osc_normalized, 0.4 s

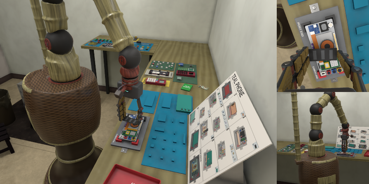R 218 -416 67, 1 1 -100, 58 -82 0, 68. Camera -65 -991 577, 42 75 -51, 88 -48 2

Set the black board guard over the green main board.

[-0.120, -0.192, -0.083, -0.001, -0.001, 0.271, 0.03]
